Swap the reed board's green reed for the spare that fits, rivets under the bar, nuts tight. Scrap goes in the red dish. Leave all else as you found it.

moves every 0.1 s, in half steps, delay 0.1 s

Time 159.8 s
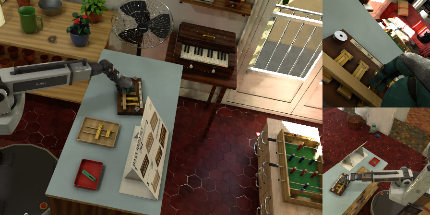C549 R499879604501600499599500512037t515521622i524573623m507573623r491530574l483531565e448826588

Rr500501503l499501506
Rr500501502l500501502
R497486500l500501502
R498460499
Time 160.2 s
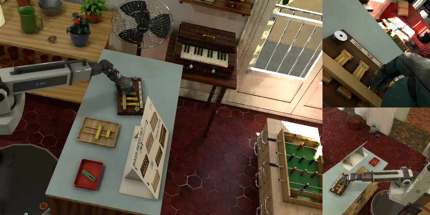C549 R499878604501600499599500512037t515521622i524573623m507573623r491531578l482532569e448826588

R512454482
R534470448
R550490422500502500500l500500501
R558498413
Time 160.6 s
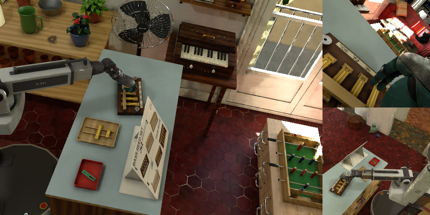C549 R506872594500600499599500511037t515521622i524573623m507573623r491532578l482532570e453820580

R558502413500504500500
R556502412
R547510425501502498500
R531524448501502498500
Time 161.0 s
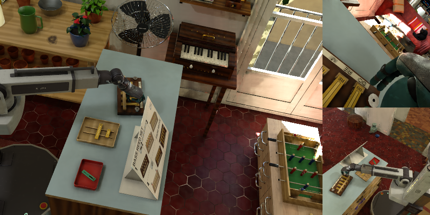C549 R517872576500600500600500510037t515521622i524573623m507573623r491532578l482532570e464820565

R516528474
hold
R499504502
hold
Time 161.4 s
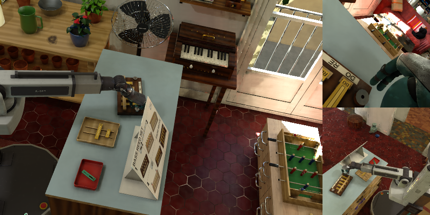C549 R520876572500600500600500509037t515521622i524573623m507573623r491532578l482532570e466823562

hold
R497512510
R497524516
R499532514
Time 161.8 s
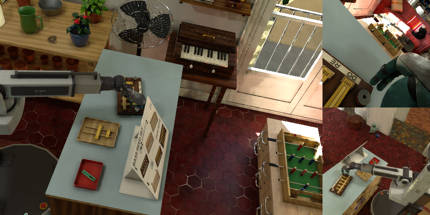C549 R520878574500600500600500509037t515521622i524573623m507573623r491532578l482532570e466825564

R499528507
R497516503
hold
hold
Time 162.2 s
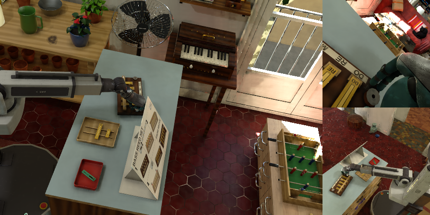C549 R520882574500600500600500509037t515521622i524573623m507573623r491532578l482532570e466828564

R499502502
Rt500502500i500498500m500498500
Rt500506500i500494500m500495500
Rt500509500i500491500m500492500
Rt500510500i500494500m500495500
Rt500504500i500494500m500495500
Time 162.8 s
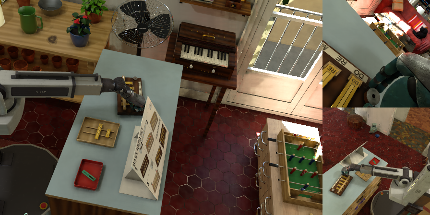C549 R520882574500600500600500509023t515528622i524566623m507567623r491532578l482532570e466828564

Rt500502499i499498499m500498499
Rt500506497i499496499m499496498r500499497l501500499
Rt501512496i499494499m499494498r500499496l502499496
R496498502r500499496
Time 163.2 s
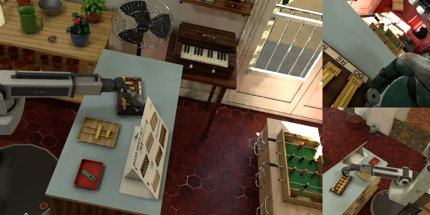C549 R520882574500600500600500509022t515529622i524565623m506566623r491531577l482532568e466828564

R497480503500498500500t501512496i499493498m500494498r500499496l502499496
R497460503500492500500m500493498r500499496l501499496
R494452501500470500500r500499496l501499496
R487456500500446500500t502512497r500499496l501499496
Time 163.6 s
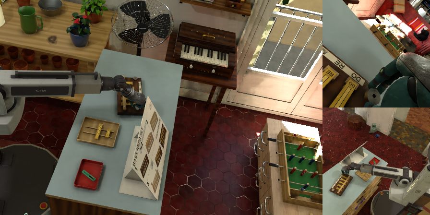C549 R519875574500600500598500518021t515529621i524564623m506566623r492530572l483530563e466823562

R473474501500428500500i499494499r500499496l501500497
R463492501500418500500r500499496
R460502501502412501500r500499496l500501498
R465504502502410501500
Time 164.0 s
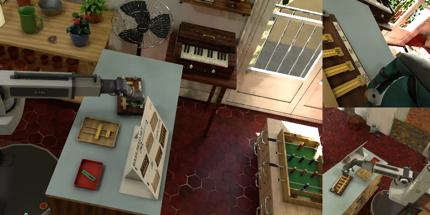C549 R513872574500600499574500568021t515529622i524564623m506565623r492529569l484530559e468820552

R468504502502408501500r500500496l500501499
R466504501502408501500
R466504501502410501500
R468504502502414501500r500500497l500500499
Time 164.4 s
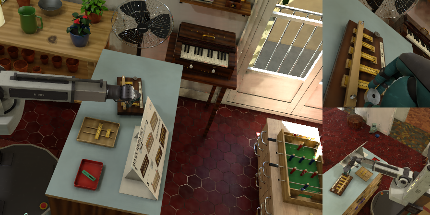C549 R506872574501600500517500599021t515529622i524564623m506565623r492529566l483531557e477820546

R473504501500424503500
R479502501500438503500
R486502501500464503500
hold
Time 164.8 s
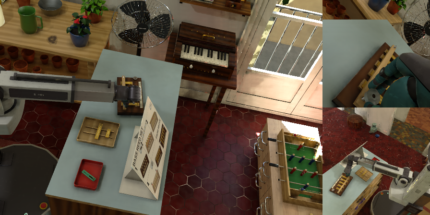C549 R502873574501600501474500597021t515529622i524564623m506565623r492528564l483531556e485821548

R496502502499498502500
hold
hold
R499504502
R497506500
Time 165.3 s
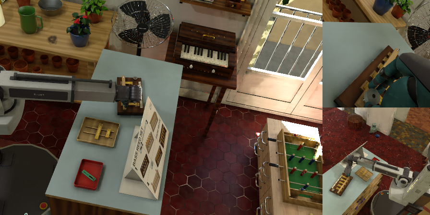C549 R502873574500600500473500596021t515529622i524564623m506565623r492528564l483531556e486821548

R496508502
R496510502
R497510503
R499510502
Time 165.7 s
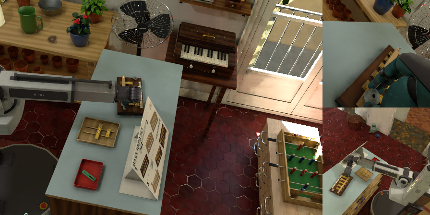C549 R502874574500600500474500596021t515529622i524564623m506565623r492528564l483531556e485822548

hold
hold
hold
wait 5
R499500502500514500500t501517494i498491498m500491496l501500501
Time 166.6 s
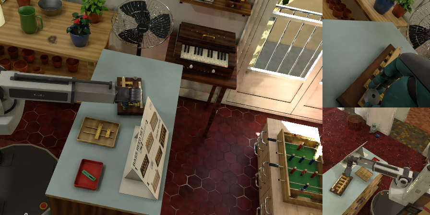C549 R502875574500600500474500596021t515529622i524564623m506565623r492528564l483531556e486823548

R500502503500532500500t501518494i498490498
R499502502498560499500t501519494m500490497
R499502502498586499500
R499502502500600497500
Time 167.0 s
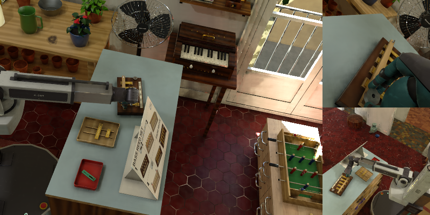C549 R502876574500600500504500600020t515529622i524564623m507565623r492528564l483531556e475823546

R499502502500604497500
R499502502500604497500
R499502502501604498500
R497502500500604500500
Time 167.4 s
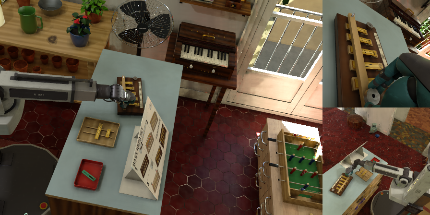C549 R502876574500600500571500570020t514529622i524564623m507565623r492528564l483531556e456823552

R497502500498604499500
R497502503498604499500
R497502503498604499500
R497502503498604499500
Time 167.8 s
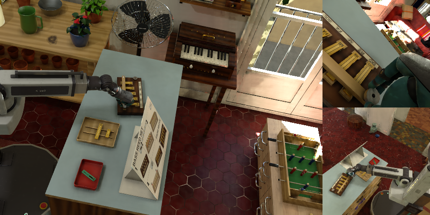C549 R502876574500600501600500503020t514530622i524564623m507565623r492528564l483531556e448823566

R499502502498604499500
R499502502497604500500t504518493m499490495
R499502502499606502500
R499502502499606502500
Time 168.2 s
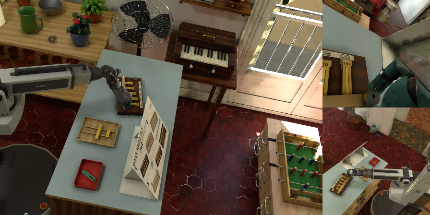C549 R502876574501600501575500434020t514529622i524564623m506565623r492528564l483531556e455823583

R496502502499604502500
R497500503499606504500
R497500503499598504500
R497500503499562504500
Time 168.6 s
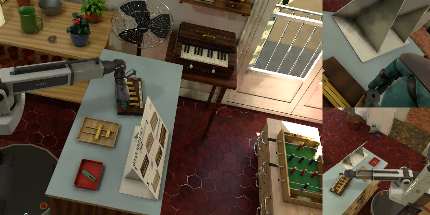C549 R502876574502600501510500401020t514529622i524564623m506565622r492528564l483531556e472824593

R497500503500526503500
hold
hold
R497500503499498502500t503514496i499492499m500493498
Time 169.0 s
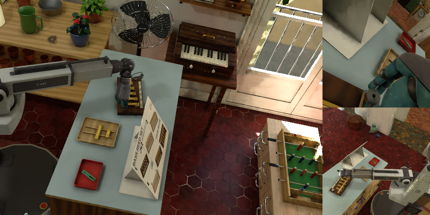C549 R502876574501600500491500400020t514530622i524564623m506565622r492528564l483531556e475824594

R497500503499496502500t501505499i500497500m500497500r500500499
R496500502500492500500t500499500i499500500m500501500r500500499l500500499
R499500502502482501500i500501500r499500500l499500500
R499500502500448500500t500499500m500501499r499500500l500500501
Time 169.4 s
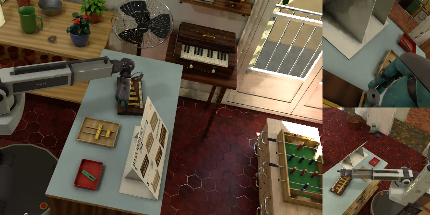C549 R502876574501600500495500400023t515528622i524565623m506566623r492528564l483531556e474824594

R497500500500416500500i500501500r500500501l500500501
R494500501500398500500t500497500i500503500m500502500r501500500l501500500
R496500502501394498500t500495499i500507499m500505500r500500503l500500502
R496502502500394497500i500505499m500504500r500501505l500500508
